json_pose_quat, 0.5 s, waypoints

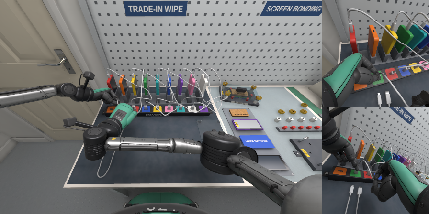R 429 153 89, 47 8 -88, 83 -38 41, 0, tips 18 38 107, 19 51 108, 7 45 63, -10 43 56, -22 42 51. L 521 204 65, -13 -65 -75, -98 -2 19, 0, tips 14 -37 126, 17 -48 124, 7 -43 67, -10 -41 60, -22 -40 54. Base. Head 0 43. Camera 118 0 490, 67 0 -74, 0 -100 0
{"right": {"position": [0.429, 0.153, 0.089], "rotation": [0.103, 0.799, 0.549, 0.225], "gripper": 0.000, "thumb": [0.018, 0.038, 0.107], "index": [0.019, 0.051, 0.108], "middle": [0.007, 0.045, 0.063], "ring": [-0.010, 0.043, 0.056], "little": [-0.022, 0.042, 0.051]}, "left": {"position": [0.521, 0.204, 0.065], "rotation": [0.304, 0.689, -0.631, 0.184], "gripper": 0.000, "thumb": [0.014, -0.037, 0.126], "index": [0.017, -0.048, 0.124], "middle": [0.007, -0.043, 0.067], "ring": [-0.010, -0.041, 0.060], "little": [-0.022, -0.040, 0.054]}, "base": [0.000, 0.000, 0.000], "head": [-0.001, 0.756]}

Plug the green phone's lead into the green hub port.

{"right": {"position": [0.449, 0.119, 0.093], "rotation": [-0.001, 0.707, 0.670, 0.226], "thumb": [0.019, 0.044, 0.104], "index": [0.020, 0.047, 0.105], "middle": [0.007, 0.044, 0.064]}, "left": {"position": [0.511, 0.246, 0.109], "rotation": [0.303, 0.689, -0.632, 0.184], "thumb": [0.015, -0.037, 0.125], "index": [0.016, -0.057, 0.126], "middle": [0.007, -0.043, 0.075], "ring": [-0.010, -0.040, 0.065], "little": [-0.021, -0.039, 0.059]}}
